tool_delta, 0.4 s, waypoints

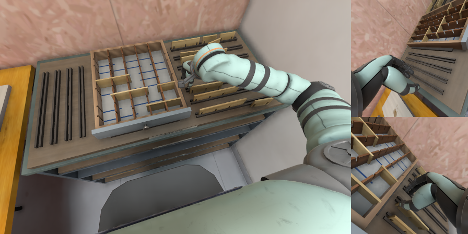R 60 451 373, 1 100 0, -29 1 96, 25, tips 13 20 105, 18 58 105, 3 58 106. L -469 360 159, 0 100 0, -16 0 -99, 25, tips 13 -20 104, 18 -58 105, 3 -58 105. Base. Camera 588, 3 89 45, 100 -4 0

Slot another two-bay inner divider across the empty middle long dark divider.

R407513521500501506499t500500500i499499500m501500500 L499500501500500501501t500500500i500500500m500500500 B500500500
